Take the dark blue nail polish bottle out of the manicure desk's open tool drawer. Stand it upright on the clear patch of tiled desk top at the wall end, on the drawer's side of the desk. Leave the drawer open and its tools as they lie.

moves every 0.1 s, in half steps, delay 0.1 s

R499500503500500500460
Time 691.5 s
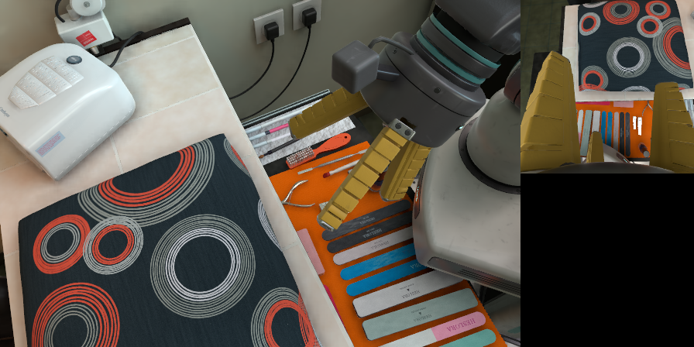C561 R512593292446579471444492583101e601528340

R503510510503500496460
R511524522505500493460
R516538532510502488500
R521550543514502484500
R524562553516502479462
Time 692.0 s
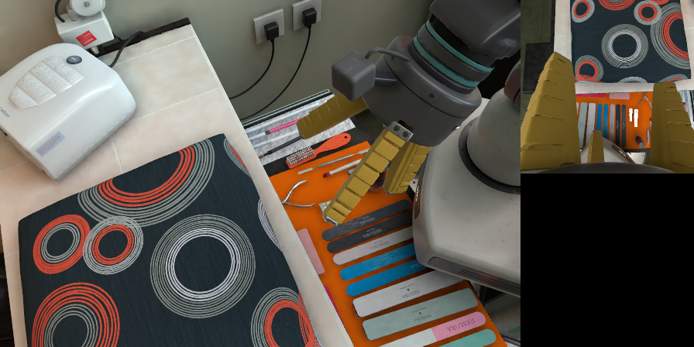C561 R515601298452585477444491582092e601528339

R527570558517502476500
R530574561516504474500
R531576563517504471500
R528576562516504470500
R528576562514504469500
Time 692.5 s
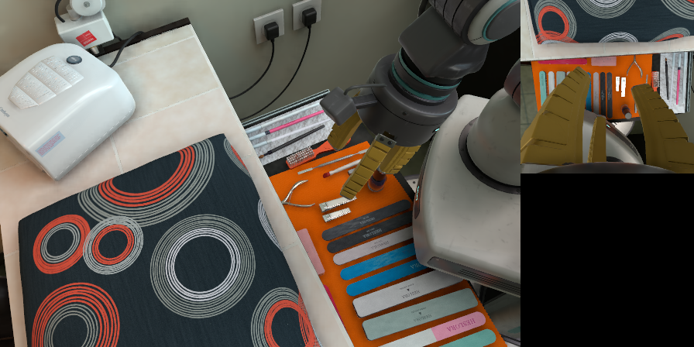C561 R524622313475597492444492583061e592527335

R529574559511506468500
R528574557509506469500
R525572555506506468500
R525568550504506467500
R523560542501504470500
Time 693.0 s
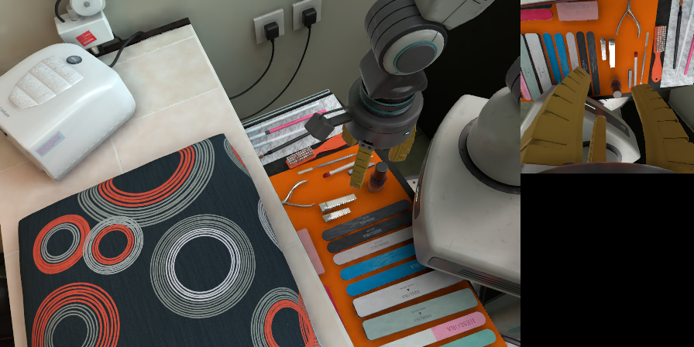C561 R531642328506600501448503585061e569530332

R520552530501504475500
R514542520499504480500
R509532513499502485500
R505518506499500489500
R503506501500500496500
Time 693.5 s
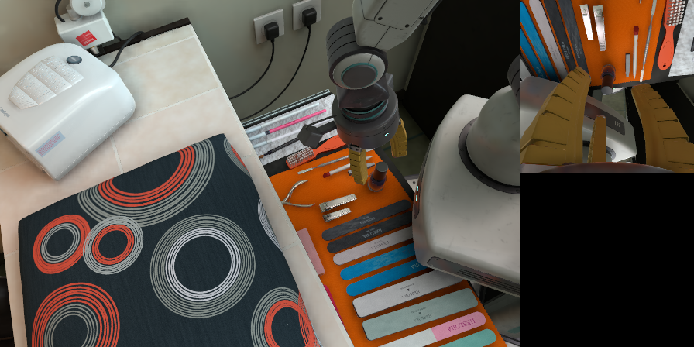C561 R535652334523597500451512586061e554535334

hold
hold
R501502502
R509510505500502496500
R519520506499502494500
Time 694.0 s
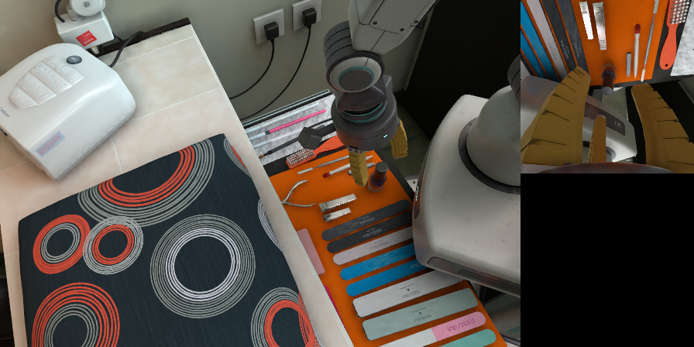C561 R536653334524597500451512586061e553536334

R521530505499502494500
R520536504500502496491
R517540503
R514540502500500500482
R513536500
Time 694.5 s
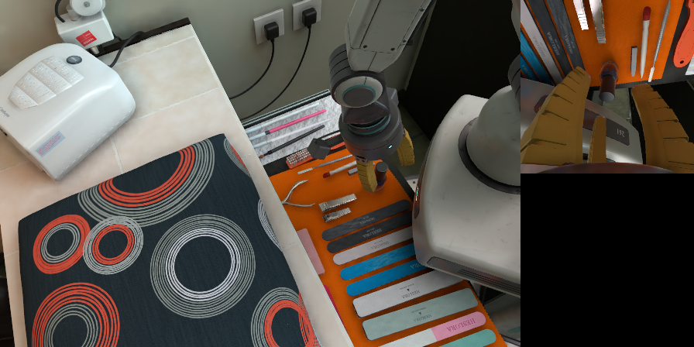C561 R541662335529596500453514587060e544540335

R509530500500500500476
R507524501
R505518502500500500470
R504510503
hold
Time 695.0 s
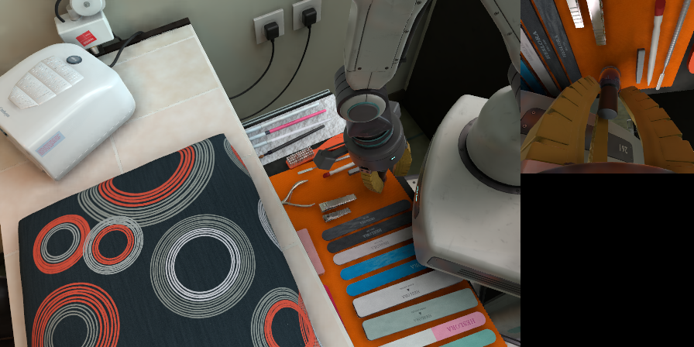C561 R543670334529596500453515587027e536546335

R501502502
hold
hold
hold
hold
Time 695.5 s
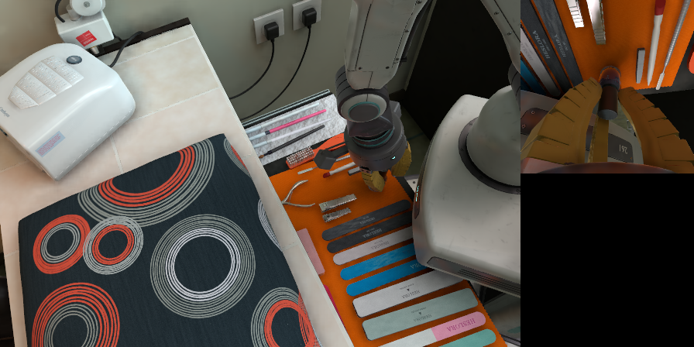C561 R543669334529596500453515587023e537545335

R501502502
R501488502
R498472501
R493450504500502500500
R486436507500504500500
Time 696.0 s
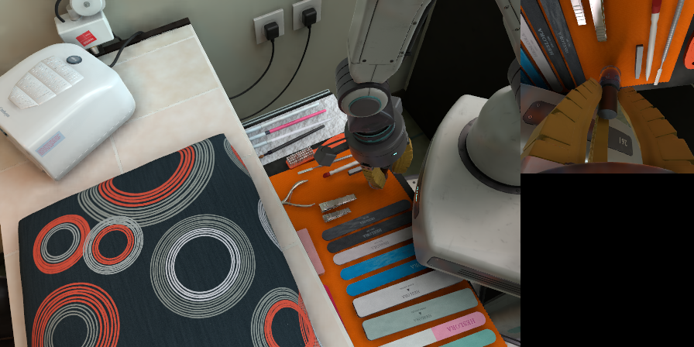C561 R543665334529596500453515587023e540543335

R479438512500506500500
R476448514499506498490
R484470508
hold
R500500500
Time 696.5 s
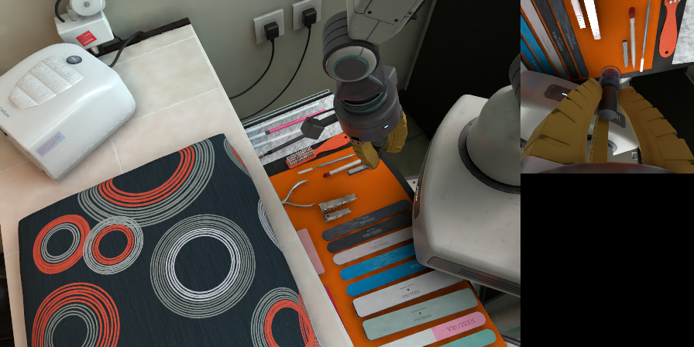C561 R538652337529596498457515589022e552536336

R501500502500500500491
R499500503500500500491
hold
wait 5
R502500504
hold
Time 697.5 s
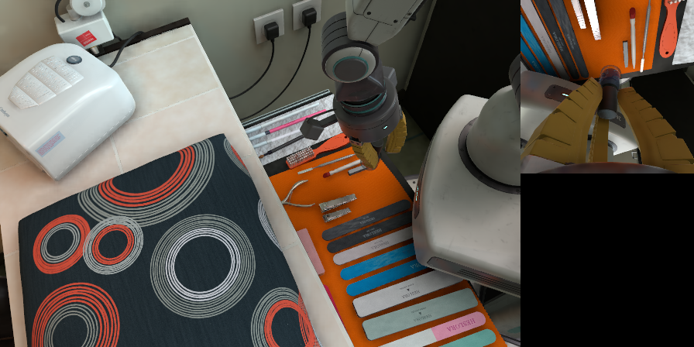C561 R538652337530596498457515589022e552536336

hold
hold
R483484506501504502500
R467468514501508502500
R454462520500508500500
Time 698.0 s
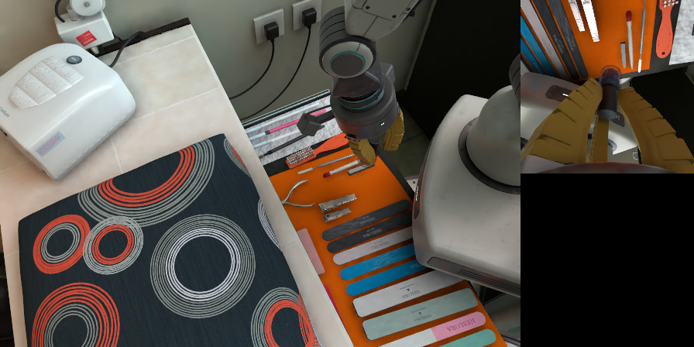C561 R536650338529596498459514590022e553535336

R443464524500510500500
R430468526500510500500
R421470530500510500500
R414474534500512500500
R408480535501512502500
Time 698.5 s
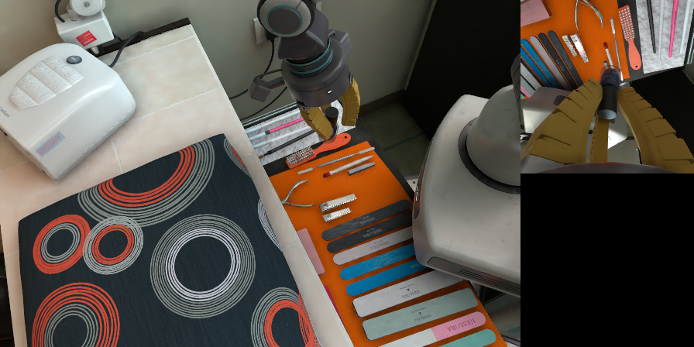C561 R515640346529596495469514594022e548539341

R406486535501510502500
R406490535501510502500
R405498538501510502500
R404504536501508502500
R406508535501506502500
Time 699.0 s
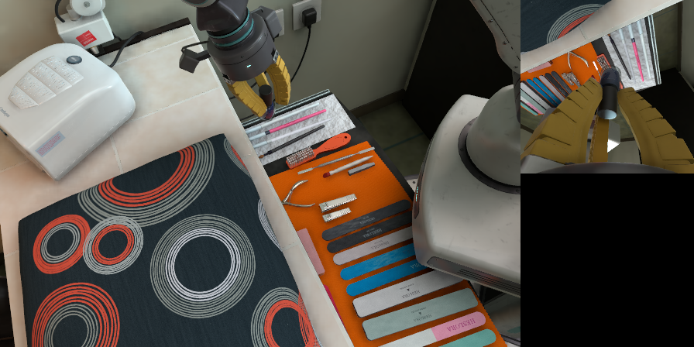C561 R492638355528596494477513596022e535548346

R412512535502506504500
R422520532502506504500
R431524527501506502500
R444528523501504502500
R457530517501502502500
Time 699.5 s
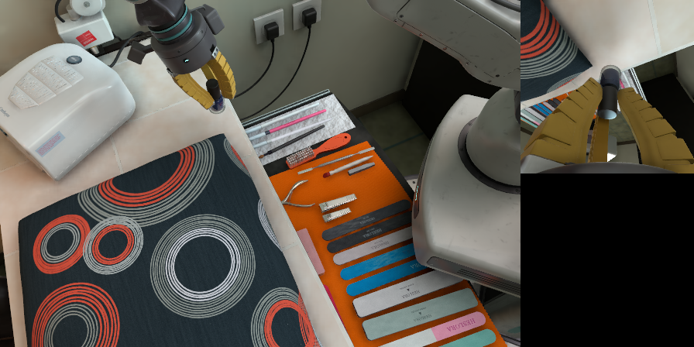C561 R470643363527596493482512598022e518570351

R470530512
R482530509501502502500
R492524506
R496516502
hold
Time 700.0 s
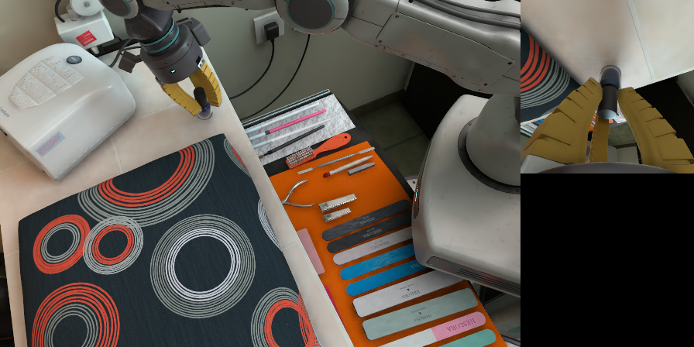C561 R464651366527596493484511598022e512584354

hold
hold
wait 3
R503498501
hold
hold
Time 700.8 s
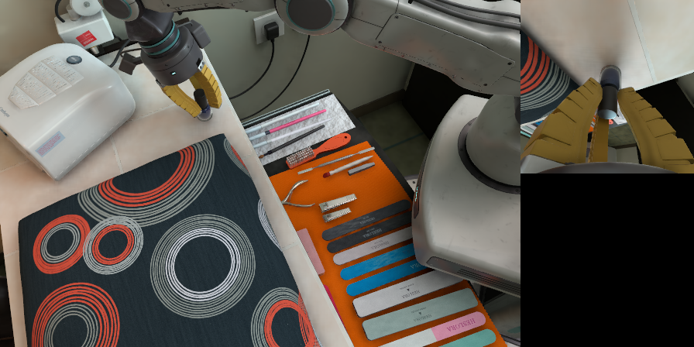C561 R464651366526596493484511598022e512584354

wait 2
R503502501
R503506501
R501506502
R501508502
R501498502
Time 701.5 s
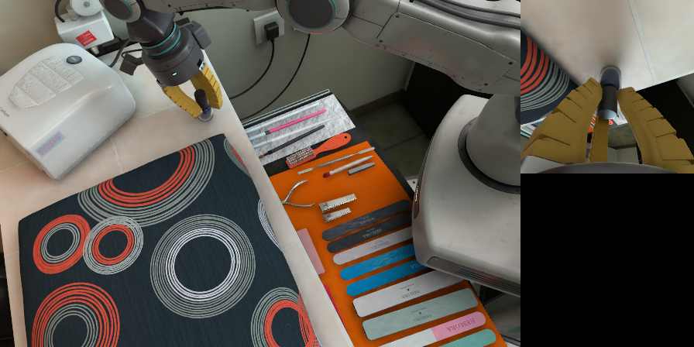C561 R464652366526596493484511598022e512584354

R503498501
hold
hold
hold
hold
R500500500500500500521
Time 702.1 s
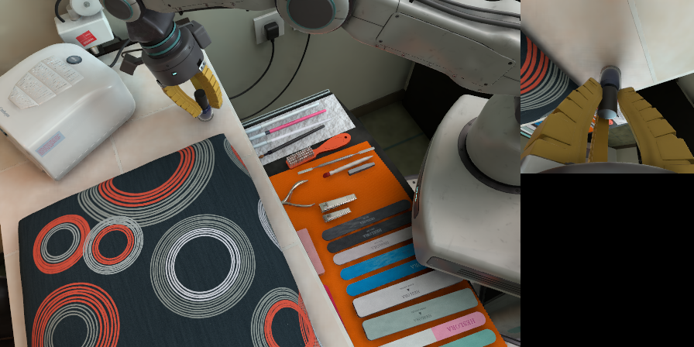C561 R464652366526596493484511598022e512584354

hold
hold
hold
hold
hold
